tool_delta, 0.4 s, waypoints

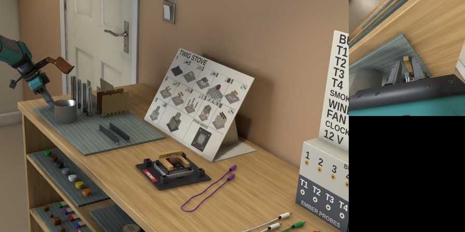R -445 763 2045, 49 87 13, -25 0 97, 28. Base. Camera 795, 2 36 93, 100 -4 0

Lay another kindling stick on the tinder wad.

R503500505 B500500500
